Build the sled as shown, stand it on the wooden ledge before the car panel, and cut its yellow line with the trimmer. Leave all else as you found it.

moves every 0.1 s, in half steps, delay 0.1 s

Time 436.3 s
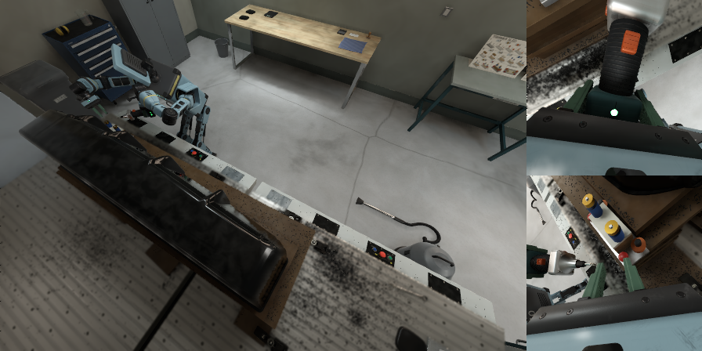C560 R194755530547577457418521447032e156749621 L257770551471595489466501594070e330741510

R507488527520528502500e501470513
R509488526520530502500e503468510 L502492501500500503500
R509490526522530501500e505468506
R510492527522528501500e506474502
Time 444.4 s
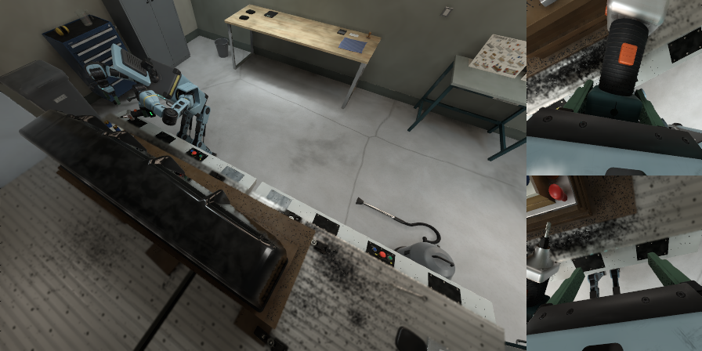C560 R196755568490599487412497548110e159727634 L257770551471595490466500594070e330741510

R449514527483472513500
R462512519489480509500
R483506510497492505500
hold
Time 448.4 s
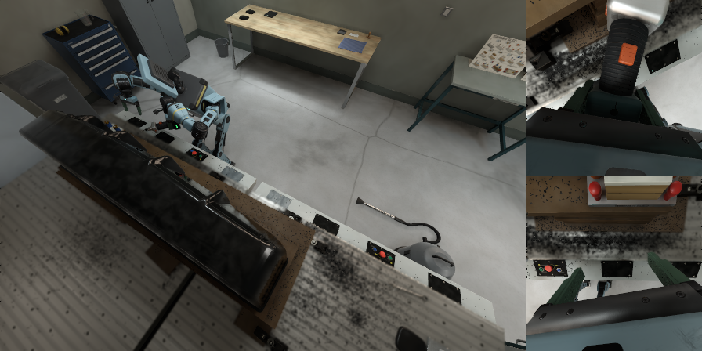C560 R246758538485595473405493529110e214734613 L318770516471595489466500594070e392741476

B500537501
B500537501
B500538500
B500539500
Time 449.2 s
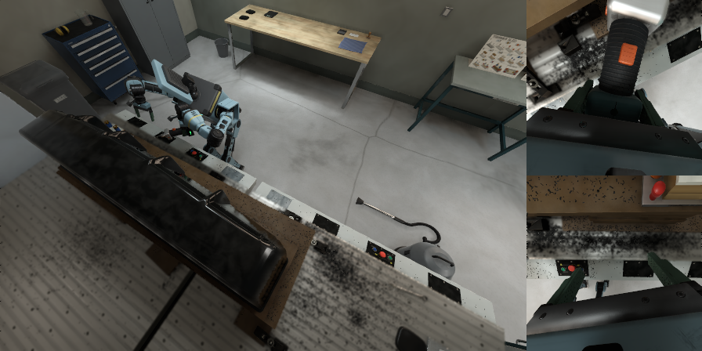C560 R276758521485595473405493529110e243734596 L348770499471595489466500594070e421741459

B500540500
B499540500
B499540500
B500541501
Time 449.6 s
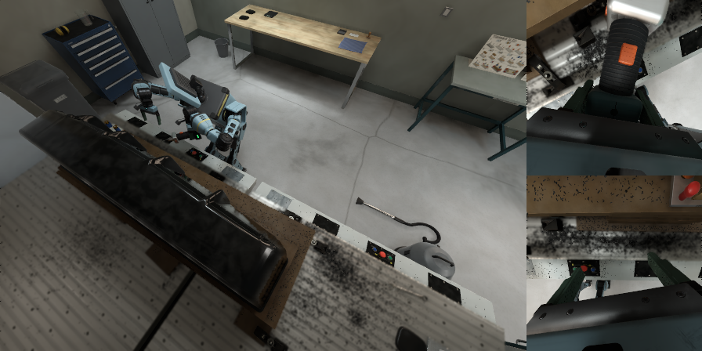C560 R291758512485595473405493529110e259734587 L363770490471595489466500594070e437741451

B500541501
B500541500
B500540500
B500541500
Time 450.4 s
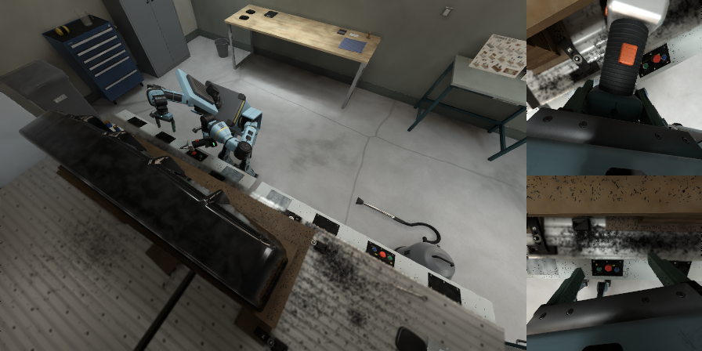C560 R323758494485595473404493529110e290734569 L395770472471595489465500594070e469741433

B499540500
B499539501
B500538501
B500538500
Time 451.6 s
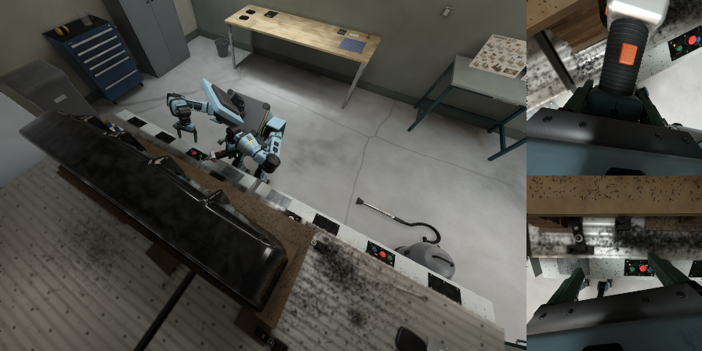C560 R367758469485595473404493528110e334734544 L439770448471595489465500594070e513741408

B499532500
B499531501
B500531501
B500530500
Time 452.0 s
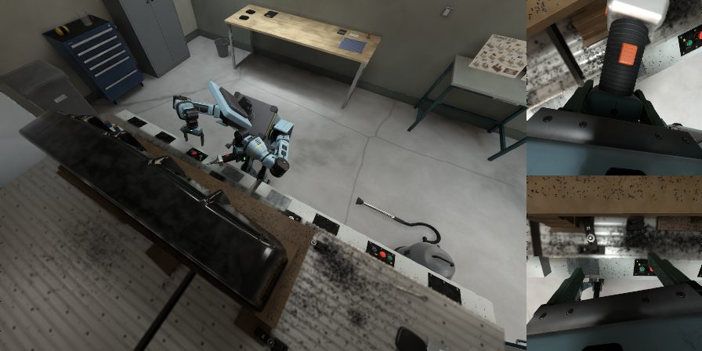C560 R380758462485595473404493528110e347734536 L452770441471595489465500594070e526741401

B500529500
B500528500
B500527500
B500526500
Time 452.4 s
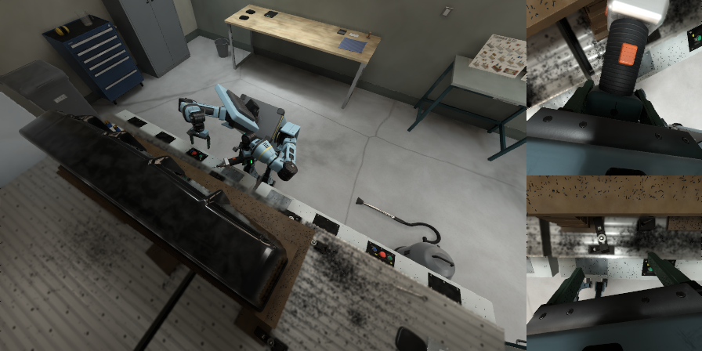C560 R391758456485595473404493528110e358734530 L464770434471595489465500594070e537741395

B500525500
B500524500
B500523501
B500522501
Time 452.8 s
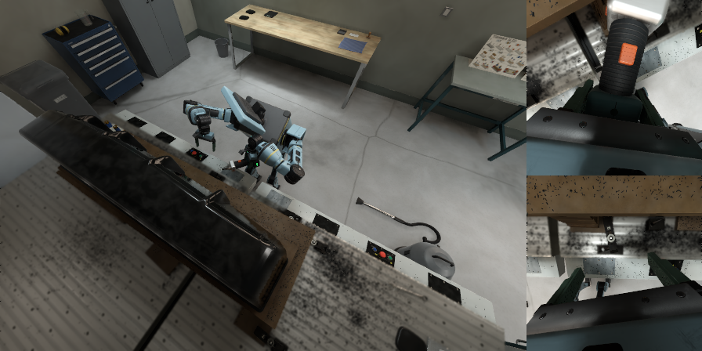C560 R401758450485595473404493528110e368734525 L473770429471595489465500594070e547741390

B500520500
B500519500
B500518500
B500517500
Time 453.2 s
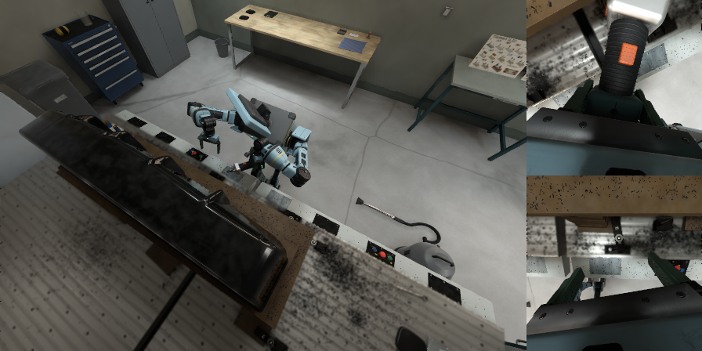C560 R409758446485595473404493528110e376734520 L482770424471595489465500594070e555741385

B500515500
B500514500
B500513500
B500512500
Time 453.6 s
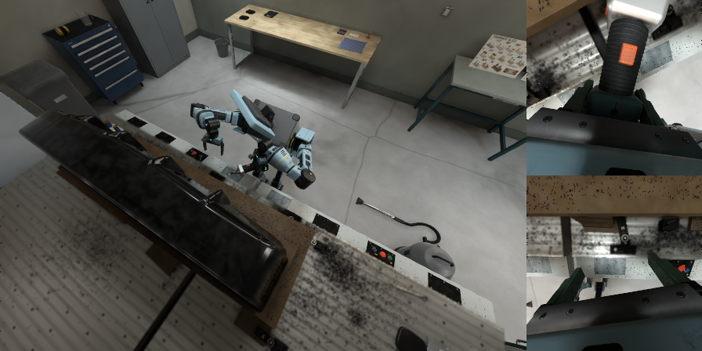C560 R415758442485595473404493528110e382734516 L488770421471595489465500594070e561741382

B500511500
B500509500
B499507500
B499506500
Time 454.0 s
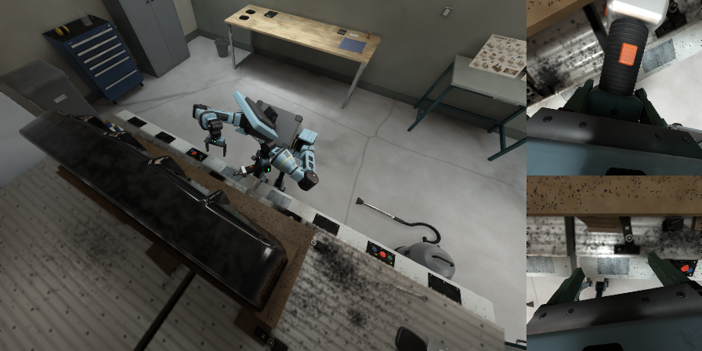C560 R420758440485595473404493528110e386734514 L492770419471595489465500594070e566741379

B500505500
B501504500
hold
B500501500
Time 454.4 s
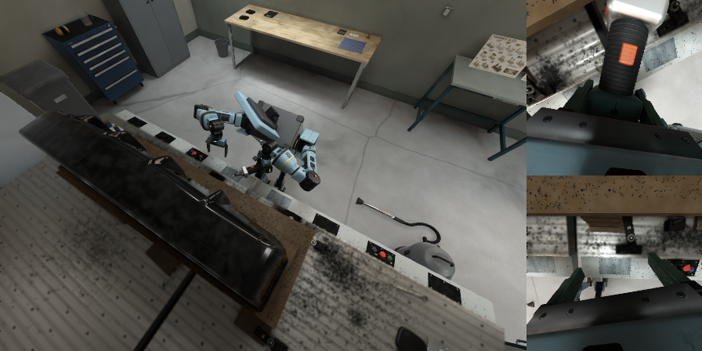C560 R422758439485595473404493528110e388734513 L494770418471595489465500594070e568741378

hold
B500502500
B500504500
B500505500
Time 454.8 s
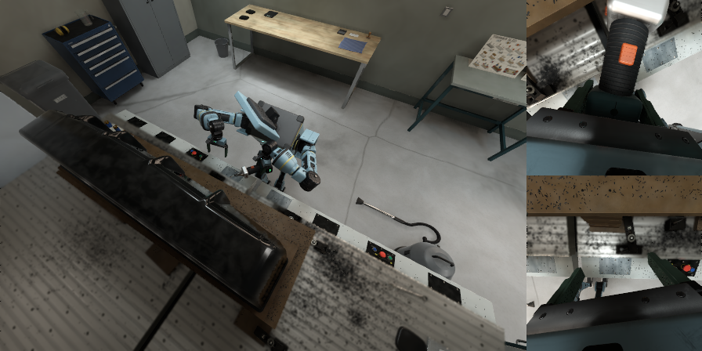C560 R422758439485595473404493528110e389734513 L494770417471595489465500594070e568741378

B500506500
B500507500
B500509500
B500510500
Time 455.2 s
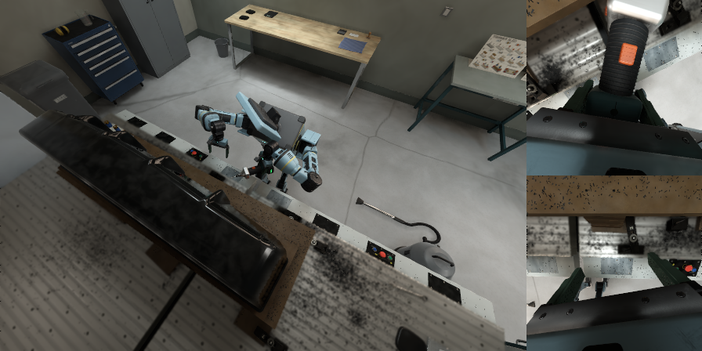C560 R424758437485595473404493528110e391734512 L496770416471595489465500594070e570741377

B500511500
B500512500
B500514500
B499515500
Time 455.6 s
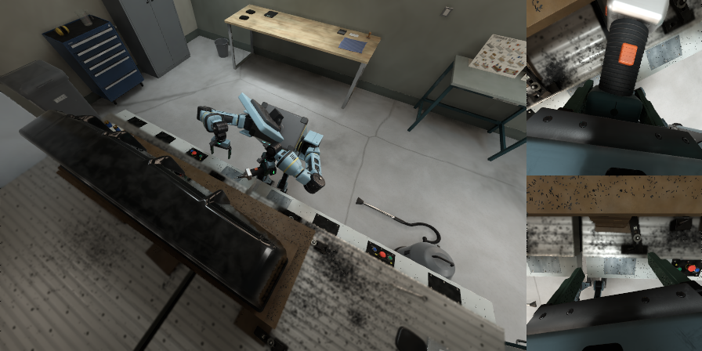C560 R428758435485595473404493528110e395734509 L501770414471595489465500594070e574741375

B499517500
B500518500
B500519500
B500520500
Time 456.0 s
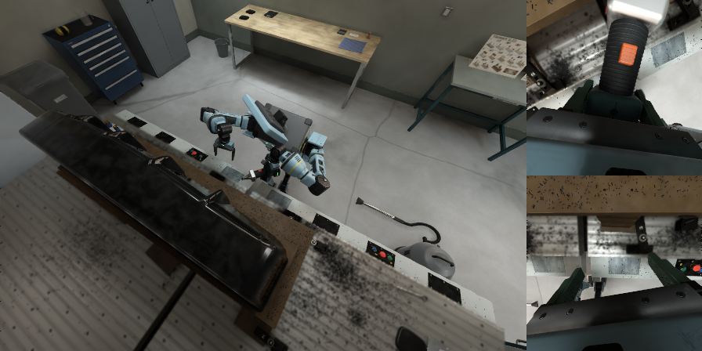C560 R435758432485595473404493528110e402734506 L507770411471595489465500594070e581741371

B500521500
B500522500
B500523500
B500525500
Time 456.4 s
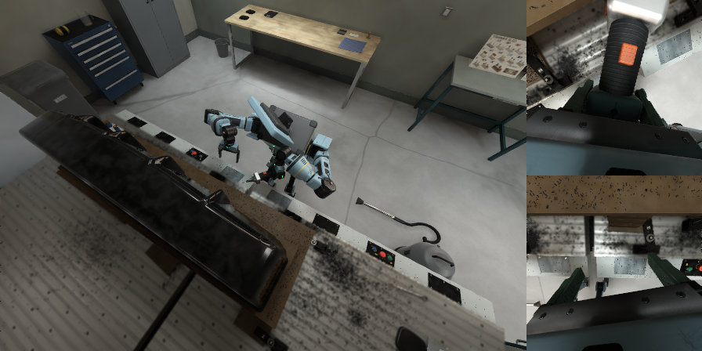C560 R443758427485595473404493528110e410734501 L515770406471595489465500594070e589741367

B500526500
B500527500
B500528500
B500529500
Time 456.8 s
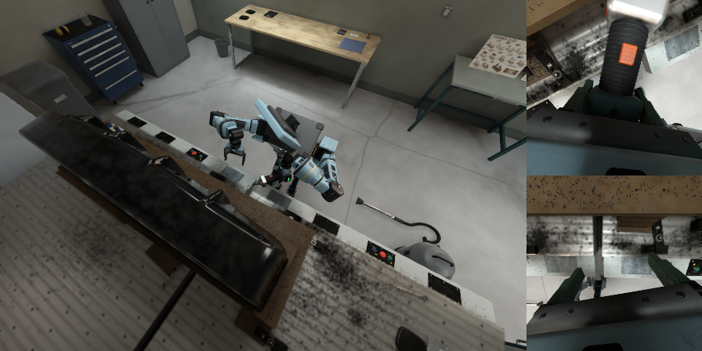C560 R453758422485595473404493528110e420734496 L525770400471595489465500594070e599741361

B500529500
B500530500
B500532500
B500533500
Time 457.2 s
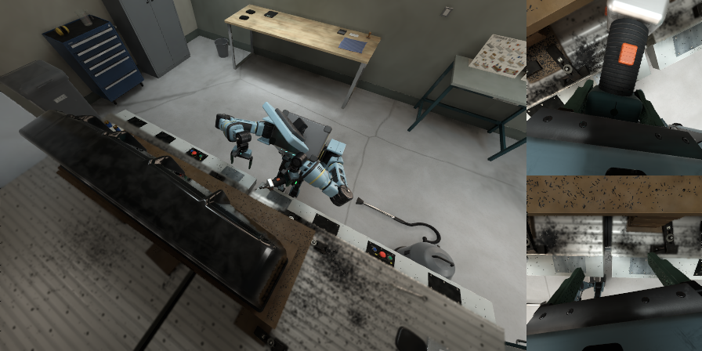C560 R464758415485595473404493528110e431734489 L537770394471595489465500594070e610741355

B500533500
B500534500
B499535499
B499535499
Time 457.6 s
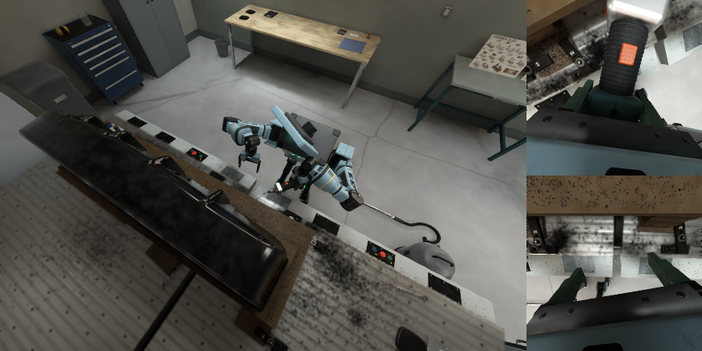C560 R477758408485595473404493528110e444734482 L550770387471595489465500594070e623741347

B500536500
B500536500
B500537500
B500538500
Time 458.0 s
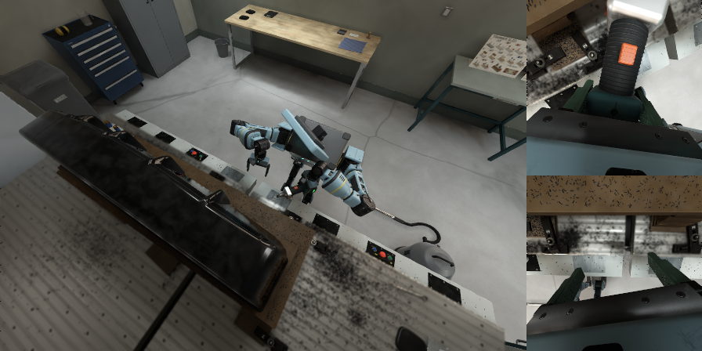C560 R491758401485595473404493528110e458734475 L563770379471595489465500594070e637741340

B500538500
B500539500
B500539500
B500539500
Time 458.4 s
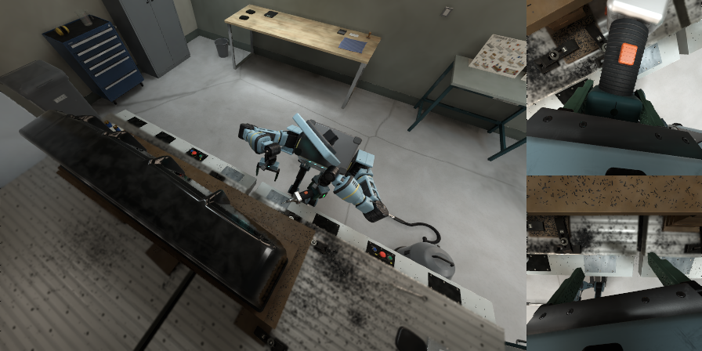C560 R506758392485595473404493528110e473734466 L578770371471595489465500594070e652741332

B500540500
B500540500
B499540500
B499540500
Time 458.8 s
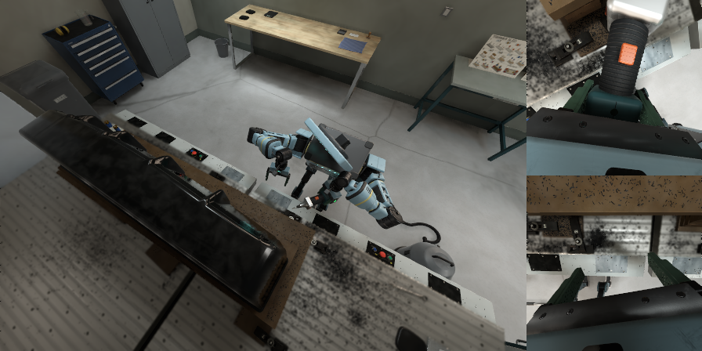C560 R521758384485595473404493528110e488734458 L594770362471595489465500594070e667741323

B500541499
B500541499
B500541500
B500540500
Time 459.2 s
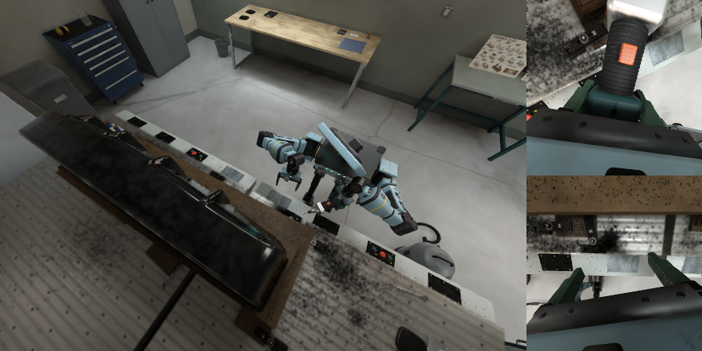C560 R537758375485595473404493529110e504734449 L609770354471595489465500594070e683741314

B500540500
B500540500
B500541500
B500541500
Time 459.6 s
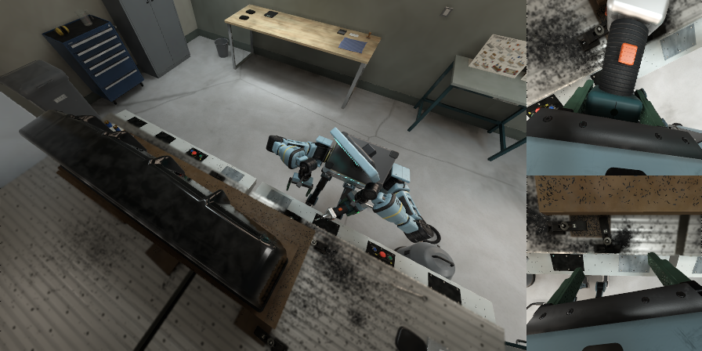C560 R553758366485595473404493528110e520734441 L625770345471595489465500594070e699741305

B500540500
B500539500
B499539500
B499539500
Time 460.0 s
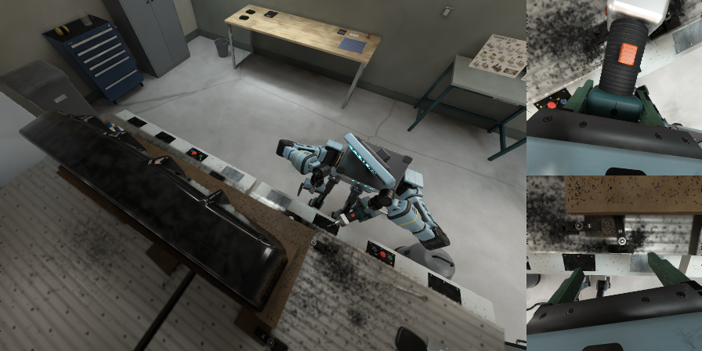C560 R569758358485595473404493528110e535734432 L641770336471595489465500594070e714741297

B500538500
B500538500
B500538499
B500537499
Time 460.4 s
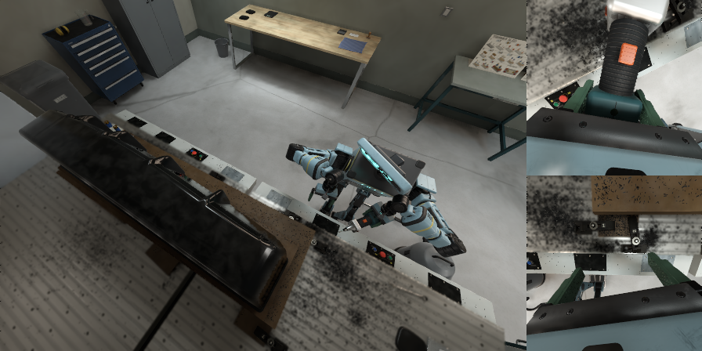C560 R583758349485595473404493528110e550734424 L656770328471595489465500594070e729741288

B500537500
B500536500
B500535500
B500534500
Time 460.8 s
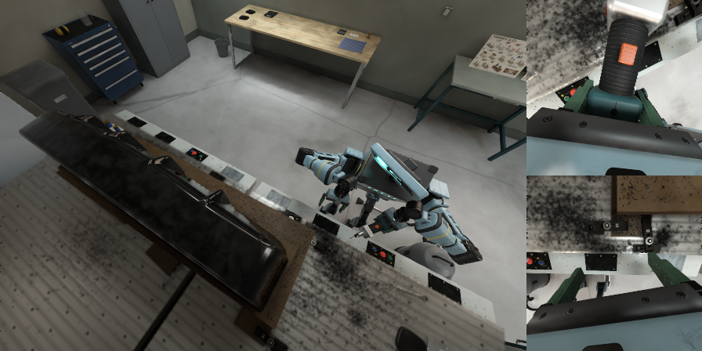C560 R599758341485595473404493529110e568734414 L672770319471595489465500594070e747741278

B500533500
B500533500
B500532500
B500531500
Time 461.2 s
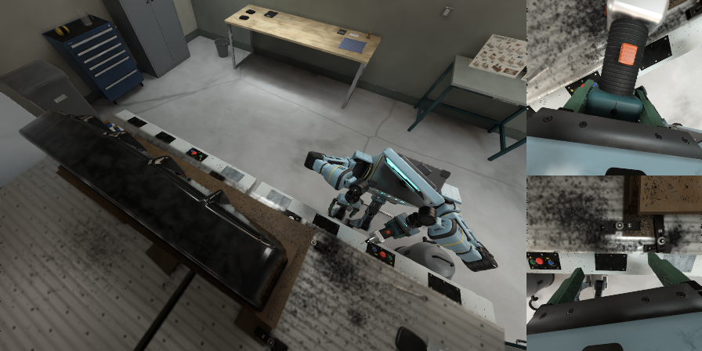C560 R611758334485595473404493529110e578734408 L683770313471595489465500594070e756741273

B500531500
B499530500
B499528500
B500527500
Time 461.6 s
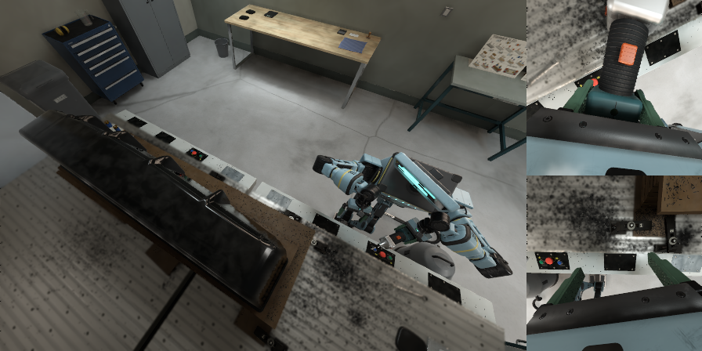C560 R623758327485595473404493529110e590734402 L695770306471595489465500594070e768741266

B500526500
B500525500
B500524500
B500523500
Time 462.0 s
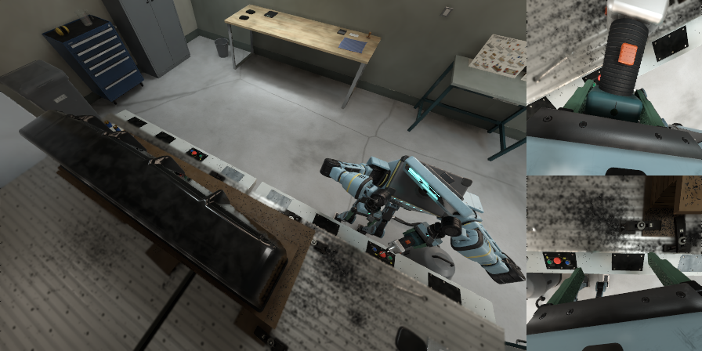C560 R633758322485595473404493529110e600734396 L705770300471595489465500594070e779741261

B500523500
B500521499
B500520499
B500518500
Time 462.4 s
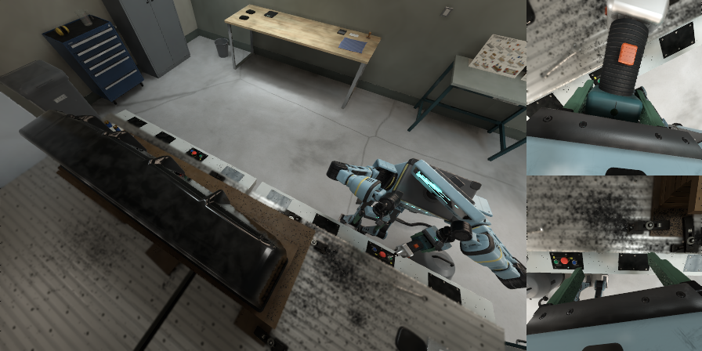C560 R642758317485595473404493529110e609734391 L714770295471595489465500594070e787741256

B500517500
B500516500
B500515500
B500513500
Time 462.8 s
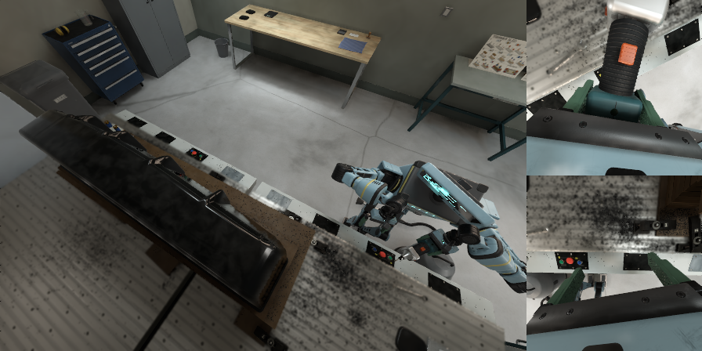C560 R648758313485595473404493529110e615734388 L720770292471595489465500594070e794741252

B500512500
B500511500
B500510500
B500508500
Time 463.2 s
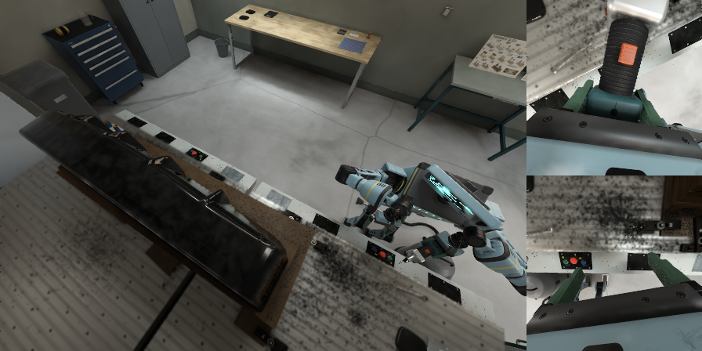C560 R653758311485595473404493529110e620734385 L725770289471595489465500594070e799741249

B500507500
B500505500
B500504500
hold
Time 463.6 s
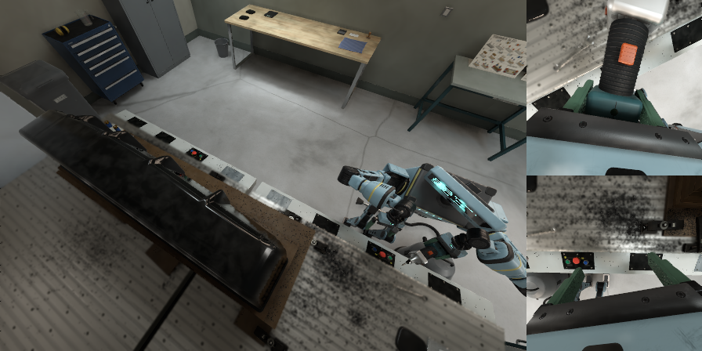C560 R656758309485595473404493529110e623734383 L728770287471595489465500594070e801741248

B500501500
hold
hold
hold
R501498498 L510492485499484502500
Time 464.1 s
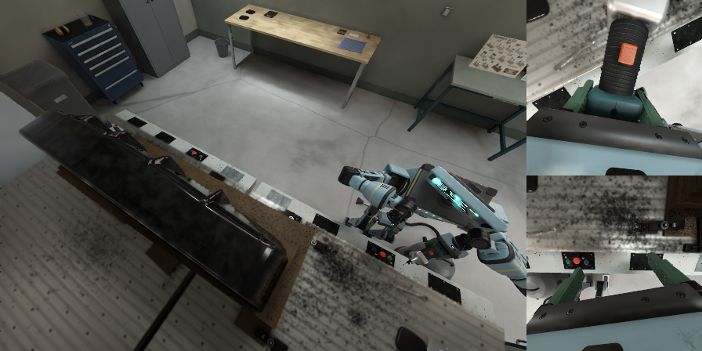C560 R656758309485595473404493529110e623734383 L728770287471595489465500594070e802741247

L520492472499468502500
L523492468500464503500
R503500500 L523492468500464503500
L522492466499464502500
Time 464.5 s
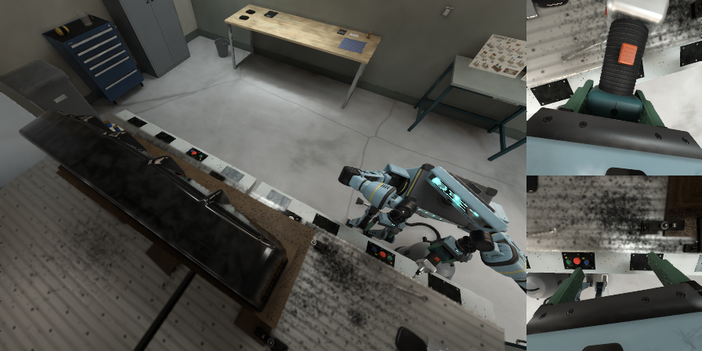C560 R656758308485595473404493529110e623733383 L732770281474595484445500584070e805740247

L522492466499466502500e525488503
L521492468499466502500e531472508
L523492468499464502500e532468511
L522492469499464502500e525482506
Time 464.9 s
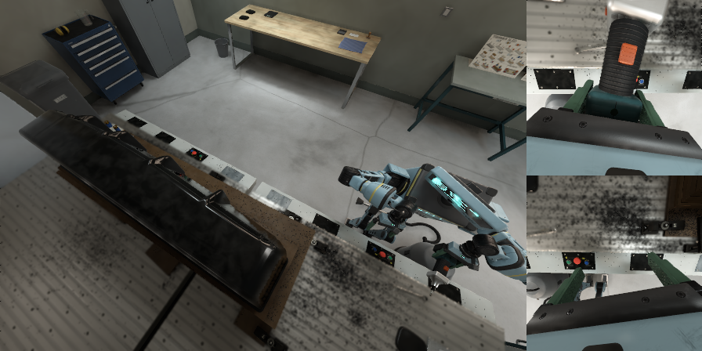C560 R656758308485595473404493529110e624733383 L737770273480595477424500565070e811738248

L522494469499464502500e518494503
L522496469499464502500e516492504
L522498469499464502500e521482508
L524500466499466502500e526476511
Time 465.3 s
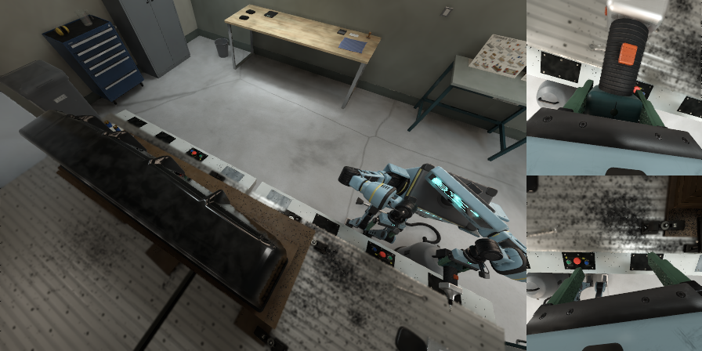C560 R656758308485595473404493529110e623733383 L741771266487595473409499541070e816736249

L528502461499466502500e526488509
L531508456499464502500e525504503
L533514455498464499500e523512499
L533518455498464499500e524510500
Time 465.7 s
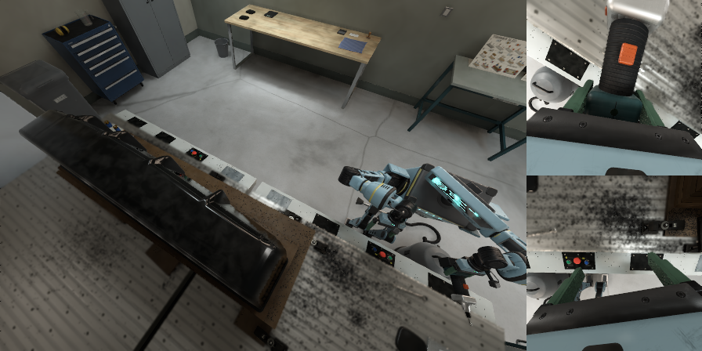C560 R656758308485595473404493529110e623733383 L747774257495596471401499514070e822734250

L533520455499464502500e526512501
L533518455499464502500e522514501
L533520455497466500500e517516500
L531520456497466500500e519512501
